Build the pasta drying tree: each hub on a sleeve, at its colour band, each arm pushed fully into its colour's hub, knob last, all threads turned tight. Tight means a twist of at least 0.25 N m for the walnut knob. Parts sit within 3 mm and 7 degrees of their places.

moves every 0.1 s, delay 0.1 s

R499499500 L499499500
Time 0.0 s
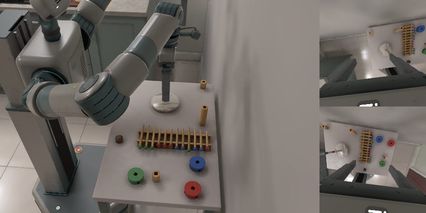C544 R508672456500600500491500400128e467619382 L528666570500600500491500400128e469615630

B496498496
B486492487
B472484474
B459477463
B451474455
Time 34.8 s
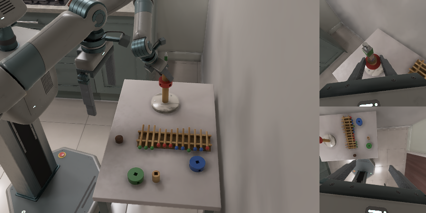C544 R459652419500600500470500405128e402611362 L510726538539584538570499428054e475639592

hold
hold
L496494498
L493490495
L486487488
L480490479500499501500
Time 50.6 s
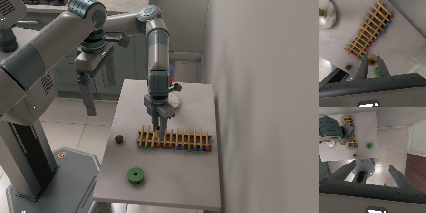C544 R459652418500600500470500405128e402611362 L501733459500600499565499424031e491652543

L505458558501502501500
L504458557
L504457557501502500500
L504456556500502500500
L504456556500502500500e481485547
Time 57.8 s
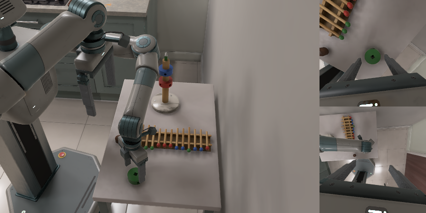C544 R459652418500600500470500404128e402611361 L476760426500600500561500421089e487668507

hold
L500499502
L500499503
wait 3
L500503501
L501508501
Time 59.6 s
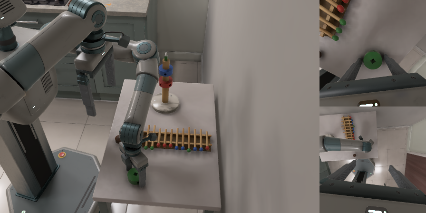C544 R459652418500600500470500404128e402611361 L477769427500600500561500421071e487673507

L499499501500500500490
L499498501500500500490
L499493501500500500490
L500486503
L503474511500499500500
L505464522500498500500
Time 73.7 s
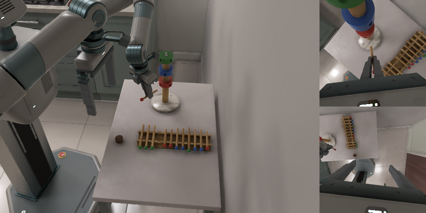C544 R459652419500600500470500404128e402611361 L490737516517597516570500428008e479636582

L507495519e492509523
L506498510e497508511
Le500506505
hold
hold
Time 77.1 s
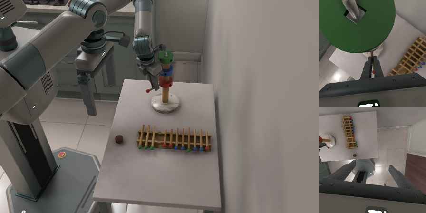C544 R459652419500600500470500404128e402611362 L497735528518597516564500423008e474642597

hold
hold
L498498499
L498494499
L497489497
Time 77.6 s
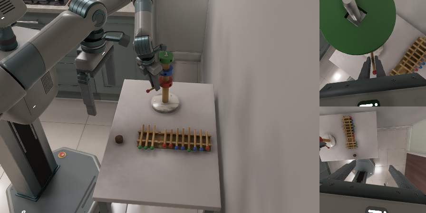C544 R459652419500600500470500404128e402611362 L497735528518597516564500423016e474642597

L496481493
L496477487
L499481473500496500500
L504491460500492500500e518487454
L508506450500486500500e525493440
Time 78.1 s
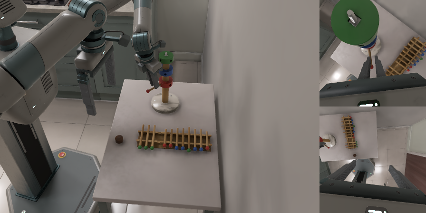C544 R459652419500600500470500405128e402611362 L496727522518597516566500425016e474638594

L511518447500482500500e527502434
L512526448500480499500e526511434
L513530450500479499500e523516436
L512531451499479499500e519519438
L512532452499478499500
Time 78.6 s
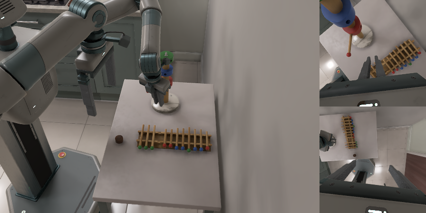C544 R459652418500600500470500404128e402611361 L502737500513597521584501446016e485639567

L512533452499478499500
L512535454499478499500
L510535461499479499500
L507533470499480500500
L503526482499482499500
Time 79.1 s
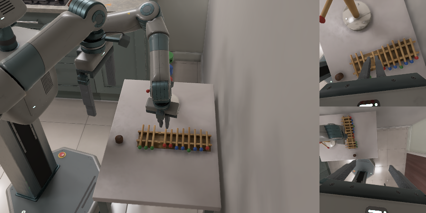C544 R459652418500600500470500404128e402611361 L507752480506597524597500476016e491650542

L501518491499486499500
L500509498
hold
L499500501500499500500
hold
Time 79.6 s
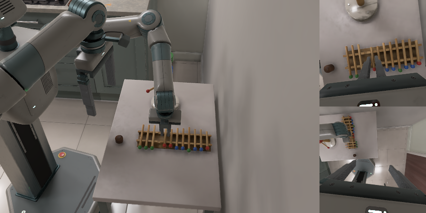C544 R459652418500600500470500404128e402611361 L508758476502597524600500492016e492656536

hold
L499502501
L499507501
L499513501
L499518501
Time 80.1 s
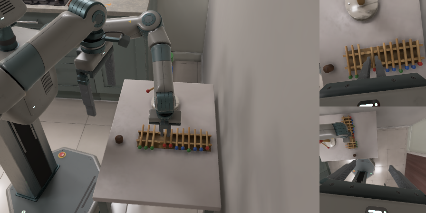C544 R459652418500600500470500405128e402611361 L507760476502597524600500492016e492657536

L499517500
L499513500
L499506500
hold
hold
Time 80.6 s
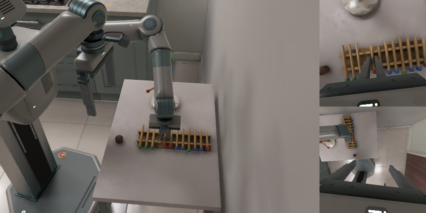C544 R459652418500600500470500405128e402611361 L507766476502597524600500492016e492661534

L500499501499500500484
hold
hold
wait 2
L499495501
L499488501
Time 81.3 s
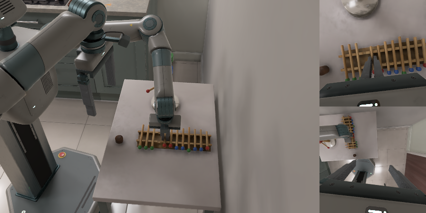C544 R459652418500600500470500404128e402611361 L508766476502597524600500492008e492661535

L501478503
L503470507500499500500e498482505
L507468514500496500500
L511469522500492500500
L514473528500487500500
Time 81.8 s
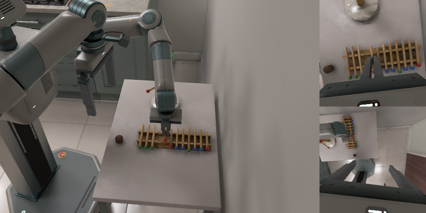C544 R459652418500600500470500404128e402611361 L508758477502597524600500493008e492655538

L516475531501483500500
L516478533501480500500
L516480533501479500500
L515481534500479500500
L515482535500479500500
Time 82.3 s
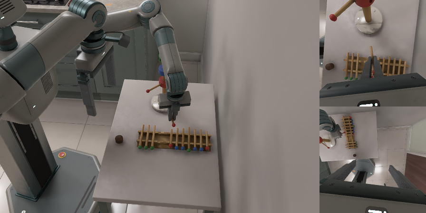C544 R459652418500600500470500404128e402611361 L516746491496597524598500518008e491650550

L515483535500479500500
L514483535500479500500e495494524
L512484536500479500500e495494523
L510484537501479500500
L506485537501482500500
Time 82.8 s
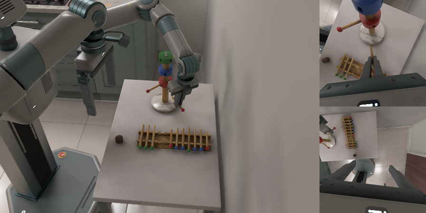C544 R459652419500600500470500405128e402611361 L522739506488597521587500548008e488647562

L501488536501486500500
L497492529
L494495520500497500500
L494498510
L496499504
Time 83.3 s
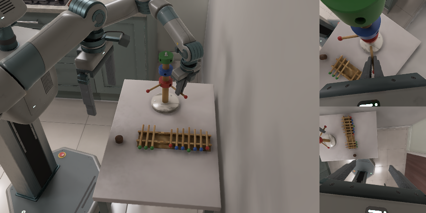C544 R459652419500600500470500404128e402611361 L523735519484597519577500564008e485645574

hold
hold
hold
L497499501
L496498502500499499500
L495498504
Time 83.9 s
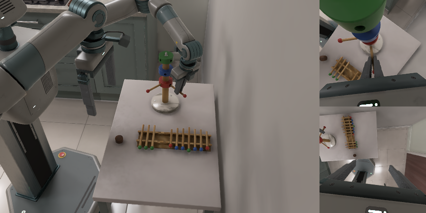C544 R459652419500600500470500404128e402611361 L522735521484597519577500564008e485645575

L495499505500499500500
L494500507501500501500
L493501509502500502500
L491501511
L488501513
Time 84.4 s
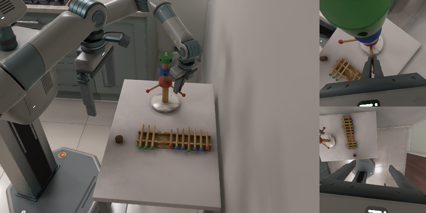C544 R459652418500600500470500405128e402611361 L521735522485597519576500564008e484645577

L487500514
L485501517
L487501516502500502500
L488502514503500503500
L491502511
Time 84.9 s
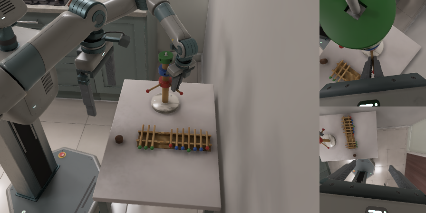C544 R459652418500600500470500404128e402611361 L518735526485597519576500564008e482644581

L491502511
hold
hold
L495500505501500501500
L498499501500500500500
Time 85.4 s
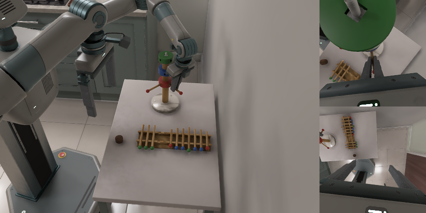C544 R459652418500600500470500405128e401611361 L518735526485597519577500564008e482644582

L499499500499500500500
L499499501500500500510e502500494
L498500501500500501508e501498495
Le502499494
hold
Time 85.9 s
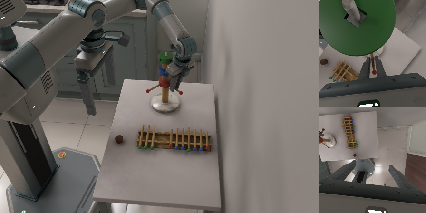C544 R459652419500600500471500404128e402611362 L518735526485597518577500564017e482644582

L500498499
L500494499
L500488498
L501481493
L500476486
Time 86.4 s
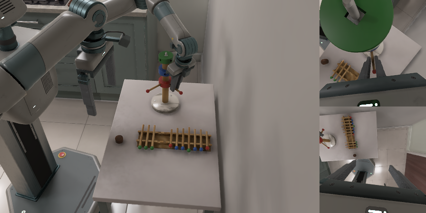C544 R459652419500600500470500404128e402611361 L518734526484597518577501564016e482643581

L498479472500503499500
L494488460501507499500
L492504450501513500500
L492517449500518500500
L494526450500521500500
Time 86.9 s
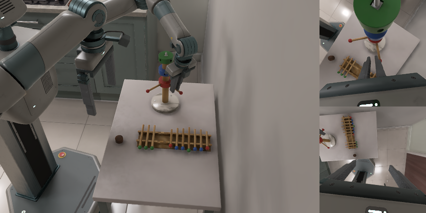C544 R459652419500600500470500405128e402611361 L518727513486597520581500558016e484640571

L495530452499521500500e512515453
L495532454500521500500
L495533454499521500500
L495534455500522499500
L496536457499521499500
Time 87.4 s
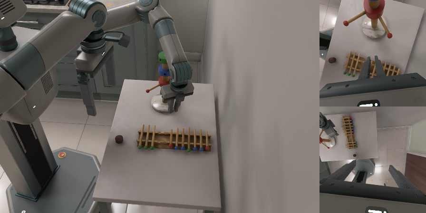C544 R459652418500600500470500404128e402611362 L516740492492597523595500530016e489646550

L497536464499521499500
L497534471499521500500
L498526482500518500500
L499518490500514500500
L499510497
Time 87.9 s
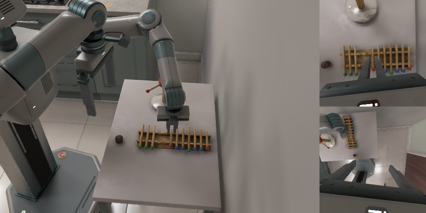C544 R459652418500600500470500404128e402611362 L514755477500597524600500499016e492656535

hold
L499500501499501499500
hold
hold
L500502501
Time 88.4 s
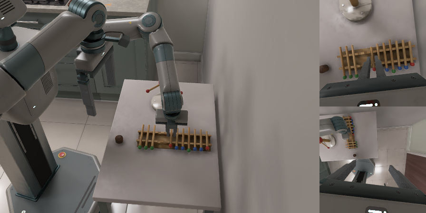C544 R459652418500600500470500404128e402611361 L514758476502597524600500492016e492658535

L499507502500500501500
L499514502
L499518501
L499517500
L499512500
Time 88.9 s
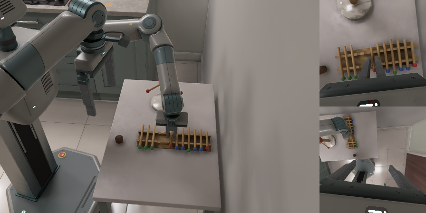C544 R459652418500600500470500405128e402611361 L514762476501597524600500492016e492661534

L499506501
hold
L499500501
L499499500500500500484
hold
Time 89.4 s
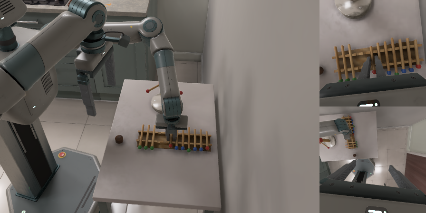C544 R459652418500600500470500404128e402611361 L514766476502597524600500492016e492663534

hold
hold
hold
L500494501
L500487501
L499477503e498484503
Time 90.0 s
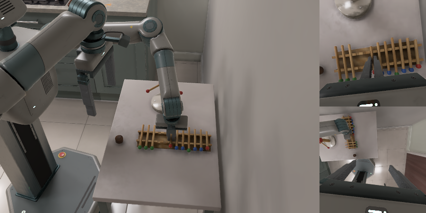C544 R459652418500600500470500404128e402611361 L514765476501597524600500492008e492663534

L498471506
L498468510500503500500
L496469514500508500500
L495471518500514500500
L493472520500519500500
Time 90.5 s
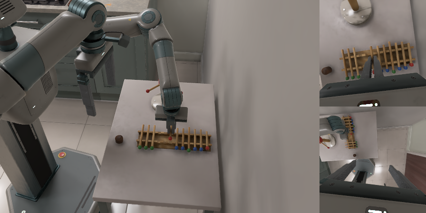C544 R459652418500600500470500404128e402611361 L514755478502597524600500490008e491654538

L492474521500522500500
L490475521500523500500
L488477522500523500500
L487477522500523500500
L487479523501522500500
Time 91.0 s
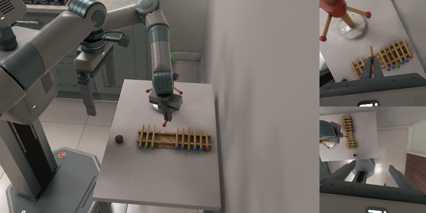C544 R459652418500600500470500404128e402611361 L511743487511597521591499458008e489646551

L486480523501522501500
L485481524501522501500e491487531
L484482524500523501500e490489533
L484483524500523500500e489490534
L483484525500523500500e488493535
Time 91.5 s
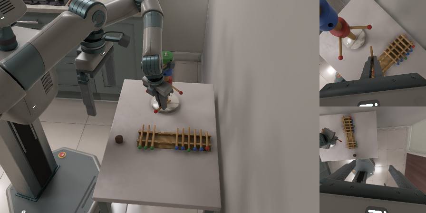C544 R459652418500600500470500404128e402611361 L505735497517597517571500430008e485639565

L483485525500522500500
L483486526500522500500
L483488526500522500500
L483489526501523500500
L484490527501523500500
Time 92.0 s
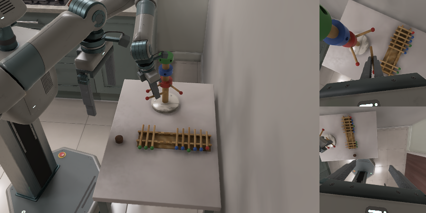C544 R459652419500600500470500404128e402611361 L498729508522597510543499410008e479637582

L484492528501523500500
L485493528500522500500e478505543
L485494529500522500500
L486496529500522501500
L486497530501523501500
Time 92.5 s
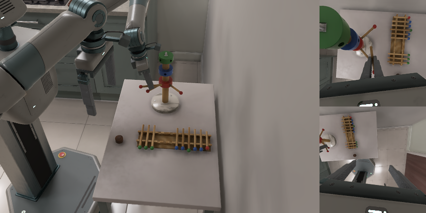C544 R459652419500600500470500404128e402611361 L491725520525597501510499400008e470639601

L488499530501523500500
L490500531501523500500
L491502531500523500500
L493504532500522500500
L494505532500522500500
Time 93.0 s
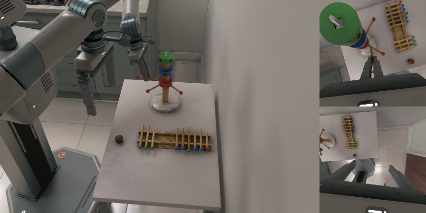C544 R459652419500600500470500404128e402611361 L487725533523597493475499403008e457649621

L497507531501523500500
L499508530501523500500
L502510530501523499500
L505511529500523499500
L509512527500522499500
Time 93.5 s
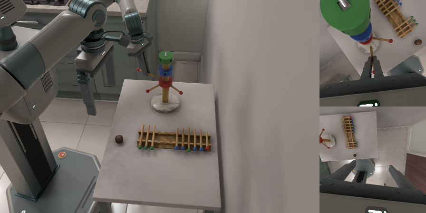C544 R459652419500600500470500405128e402611361 L486729547519597486444499417008e442662636

L514513521500519500500
L518513515501515500500
L518510505
L515505497e511492494
L508501494500501499500e510490493
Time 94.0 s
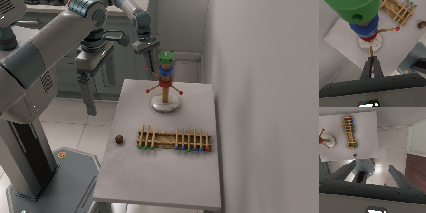C544 R459652419500600500470500405128e402611361 L492735556515597481424499435008e436668640

Le505492496
hold
hold
hold
L500498497
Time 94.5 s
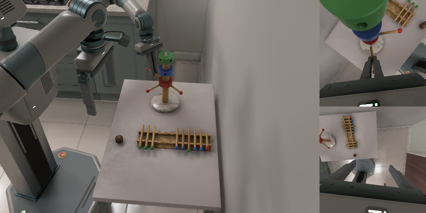C544 R459652419500600500470500404128e402611362 L494735555515597481424500436008e437666639

L502497495501500500500
L503497494
L503498494
L504498493499500499500
L505497492498500498500
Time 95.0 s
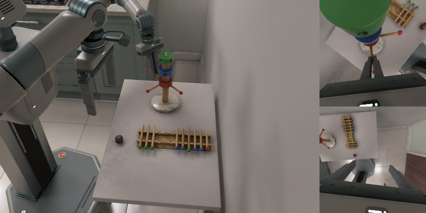C544 R459652419500600500470500404128e402611362 L496735553515597482423500436008e440664637

L506497490
L509497488
L510497487
L510497487
L509497488498500497500
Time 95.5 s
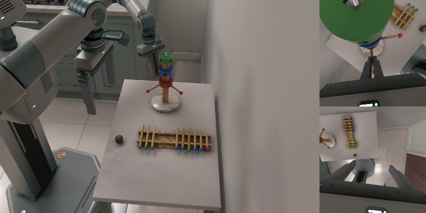C544 R459652419500600500470500404128e402611362 L498735550516597481423500436008e443662635

L509496489
L507496490497500497500
hold
L507496491
hold
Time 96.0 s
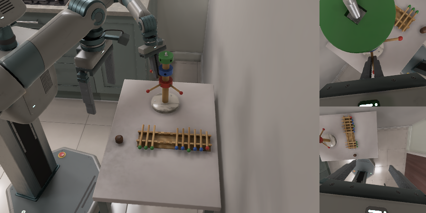C544 R459651420500600500471500404128e402611362 L499735549516597481424500436008e445661633

hold
L503498496499500498500
L500499499500500500500
L499499500
L499499499500500500510
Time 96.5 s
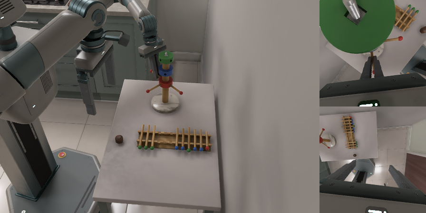C544 R459652419500600500470500405128e402612361 L499735549515597482423500436008e445661633

L500499498500500499508
hold
L498499500500500500500
L498498501
L498493501
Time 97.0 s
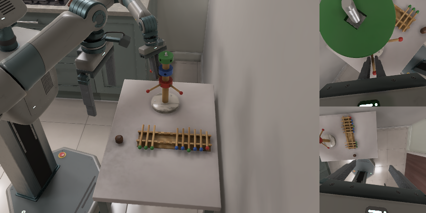C544 R459652418500600500470500405128e402611361 L499735548516597482423500436016e445661633

L497487501
L493478499
L489473496
L485474487500496500500
L483479478500492501500
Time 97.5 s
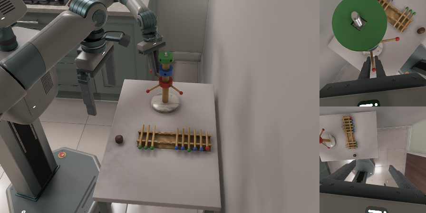C544 R459652419500600500470500404128e402611362 L497729549515597482423500436016e443661634

L484486469499486501500
L487492465499481501500
L491497463498478502500
L495500462498477502500e531475469
L500502462497477501500e531476466
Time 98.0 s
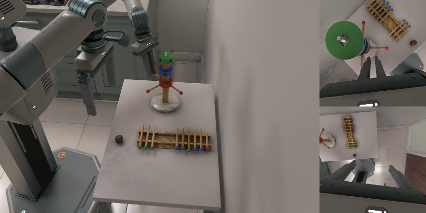C544 R459652419500600500470500405128e402611362 L492723537518597484439499421016e451653627

L504504463497477501500e531478463
L509506464497477501500e531483462
L513507465497477501500e530486460
L516508467497477500500
L518509469497478500500
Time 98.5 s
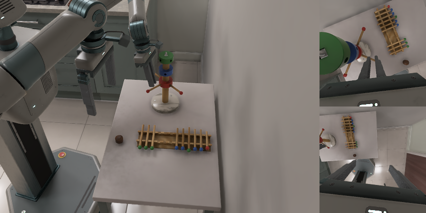C544 R459652419500600500470500404128e402611361 L494725521521597488470494405016e464644611

L520509470497478500500
L521510471497477500500
L522510472497477499500
L524510473497477499500e521500461
L525511475497477499500e519500462
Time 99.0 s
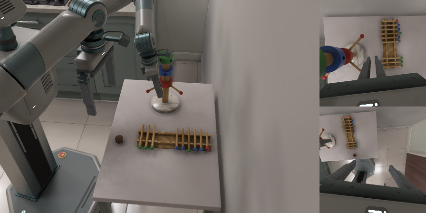C544 R459652419500600500470500404128e402611362 L502730509524597491501491400016e475642594

L526511476497477499500
L526511477497478498500
L527511477497478498500
L527511478497478498500
L527511478498477498500
